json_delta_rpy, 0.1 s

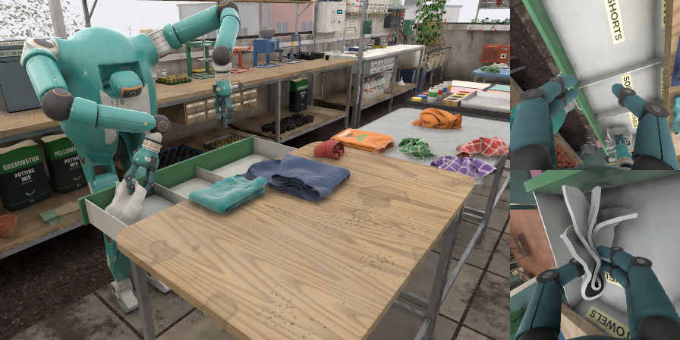R 426 -164 779, 3 -53 -85, -4 85 -53, 4, tips 0 -11 143, 12 10 145, -12 9 145. L 408 261 942, 0 0 -100, 94 -33 0, 49, tips 0 34 146, 12 -33 147, -12 -32 147. Base. Camera 1474 -659 1317, -64 66 -39, 72 70 -1

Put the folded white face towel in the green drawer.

{"right": {"position": {"x": -0.5, "y": 6.8, "z": -6.2}, "rotation": {"roll": 0.6, "pitch": 0.0, "yaw": -0.1}, "grip": 0.00}}
